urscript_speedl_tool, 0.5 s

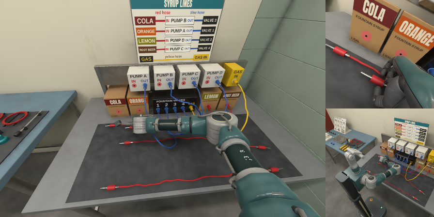R -177 569 472, -27 96 11, -13 -15 98, 16, tips 17 25 106, 17 69 108, 7 44 74, -10 40 66, -21 39 60. Base. Head -6 41. Camera 569, 0 66 75, 100 0 0

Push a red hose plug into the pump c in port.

speedl(in_tool([0.000, 0.000, 0.000, 0.00, 0.00, 0.00]), a=5)
rq_move(237)
set_thumb([0.002, 0.011, -0.001])
set_index([0.002, -0.018, 0.000])
set_middle([0.000, 0.000, 0.000])
set_ring([0.000, 0.000, 0.000])
set_little([0.000, 0.000, 0.000])
set_base([0.000, 0.000, 0.000])
set_head([0.00, 0.00])
